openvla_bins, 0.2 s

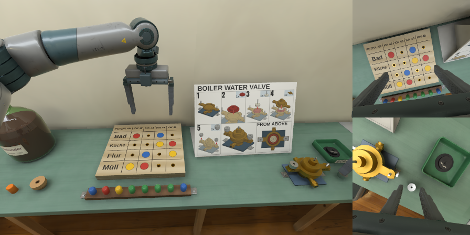R 624 183 586, 0 78 62, 93 -23 29, 47. L -90 -26 604, 0 78 62, 100 3 -3, 128. Base. Camera 564, 0 -78 -62

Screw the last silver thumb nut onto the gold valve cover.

128 138 136 128 128 128 93 128 128 128 128 128 128 255 128 128 128
